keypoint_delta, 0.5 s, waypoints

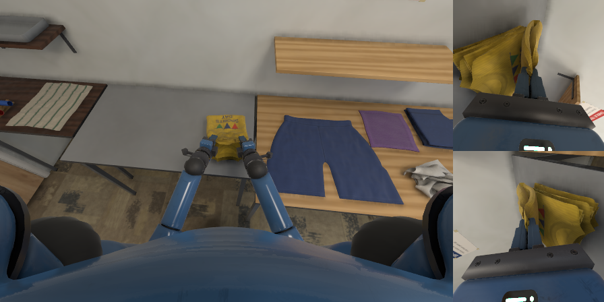R 73 691 461, -18 42 89, 8 91 -41, 7. L -60 691 467, 26 42 87, 12 -91 40, 8. Base. Head 0 60. Camera 821, 0 87 50, 100 0 0

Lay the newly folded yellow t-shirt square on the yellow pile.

R501540479499487503497481509 L499540479501487503503481509 B500500500 E501500
